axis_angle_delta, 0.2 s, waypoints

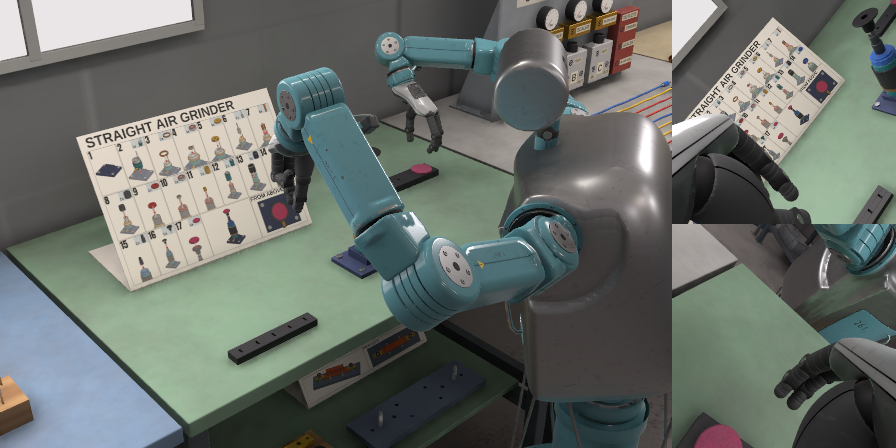R 470 -397 95, 0 1 -100, -82 57 1, 62, tips 15 9 125, 24 85 125, 6 85 125. L 490 329 293, 0 0 -100, -71 71 0, 3, tips 15 -34 124, 16 -60 126, 6 -44 74. Base. Camera 55 1367 861, 29 -83 -48, -94 -33 -1

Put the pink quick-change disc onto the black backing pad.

right position: 0.1 -1.4 -1.4; rotation: -0.13 -0.15 0.98 3.6; gripper: 6.2; thumb: 0.0 0.0 0.0; index: 0.0 0.0 0.0; middle: 0.0 0.0 0.0
left position: 0.0 0.0 0.0; gripper: 0.3; thumb: 0.0 0.0 0.0; index: 0.0 0.0 0.0; middle: 0.0 0.0 0.0
base: 0.0 0.0 0.0
